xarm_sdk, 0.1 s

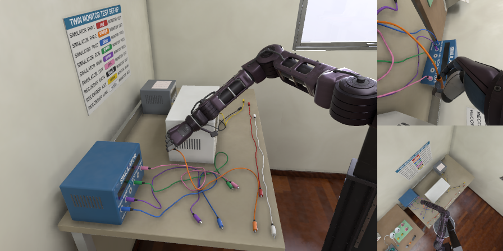R 171 -673 129, 7 -62 -78, 100 4 6, 3, tips 16 28 90, 15 48 91, 6 38 53, -9 36 46, -19 36 42. Base. Camera 735 -130 666, -68 -54 -49, -61 79 -4
arm.set_servo_cartesian([170.7, -672.9, 128.7, 175.5, 38.5, 89.4])
arm.set_gripper_position(28)
arm.move_thumb(16.0, 27.6, 90.4)
arm.move_index(15.3, 47.9, 91.4)
arm.move_middle(5.6, 37.9, 52.9)
arm.move_ring(-8.7, 36.3, 46.4)
arm.move_little(-18.5, 35.6, 42.0)
base.move(0.0, 0.0, 0.0)

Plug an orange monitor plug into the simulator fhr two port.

arm.set_servo_cartesian([165.0, -673.2, 126.9, 176.4, 38.0, 88.1])
arm.set_gripper_position(0)
arm.move_thumb(17.0, 37.1, 86.4)
arm.move_index(17.3, 39.3, 85.9)
arm.move_middle(5.6, 37.9, 51.9)
arm.move_ring(-8.6, 36.2, 46.5)
arm.move_little(-18.1, 35.2, 42.6)
base.move(0.1, 0.0, 0.0)
